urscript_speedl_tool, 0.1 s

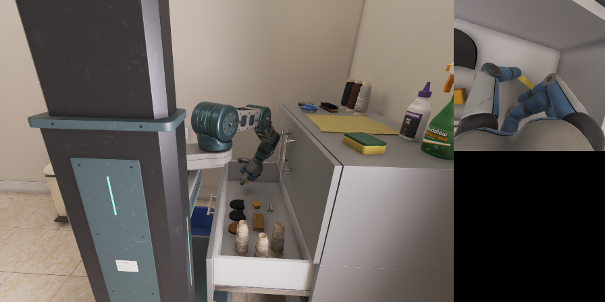R 116 645 1120, -35 91 24, 56 0 83, 56, tips 0 -35 157, -13 0 122, 0 40 158, 23 0 95. Camera 715, 1 38 92, 100 -1 0

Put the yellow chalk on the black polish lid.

speedl(in_tool([0.103, 0.028, -0.196, -0.14, -0.15, -0.02]), a=5)
rq_move(190)
set_thumb([0.000, 0.000, 0.000])
set_index([0.000, 0.000, 0.000])
set_middle([0.000, 0.000, 0.000])
set_ring([0.000, 0.000, 0.000])
